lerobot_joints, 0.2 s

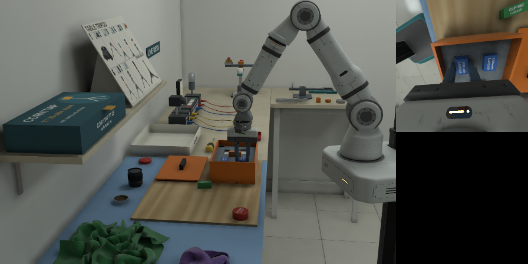R joints 20 27 124 0 28 -91, 464 -145 89, 1 0 -100, 94 -33 0, 29. Torso joints 512. Base. Camera 923 1564 743, -16 -94 -29, -98 17 -2
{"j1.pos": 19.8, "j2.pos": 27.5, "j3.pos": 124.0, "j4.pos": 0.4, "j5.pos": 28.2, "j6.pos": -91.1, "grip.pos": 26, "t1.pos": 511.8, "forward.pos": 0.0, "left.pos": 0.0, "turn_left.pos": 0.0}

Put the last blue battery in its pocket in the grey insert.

{"j1.pos": 19.8, "j2.pos": 28.3, "j3.pos": 124.1, "j4.pos": 0.4, "j5.pos": 27.4, "j6.pos": -91.1, "grip.pos": 0, "t1.pos": 511.8, "forward.pos": 0.0, "left.pos": 0.0, "turn_left.pos": 0.0}
